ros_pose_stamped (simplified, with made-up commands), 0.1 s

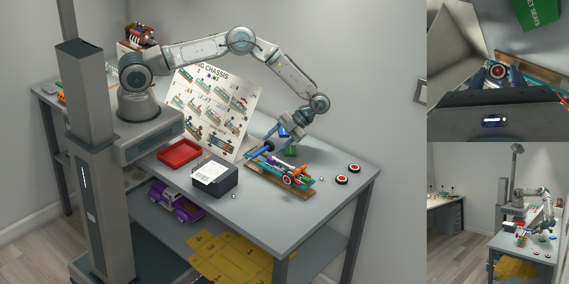R 333 -408 77, -61 42 -68, -3 -86 -51, 55. Base. Camera -930 -1278 1134, 61 56 -57, 68 -74 0
pose: {position: {x: 0.3326, y: -0.4083, z: 0.0771}, orientation: {x: -0.913, y: -0.071, z: 0.313, w: 0.253}}
gripper: {position: 0.0546}
base: {forward: 0.0000, left: 0.0000, turn_left: 0.000}

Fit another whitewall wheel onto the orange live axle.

pose: {position: {x: 0.3509, y: -0.4275, z: 0.0895}, orientation: {x: -0.926, y: -0.052, z: 0.297, w: 0.226}}
base: {forward: 0.0001, left: 0.0000, turn_left: 0.001}
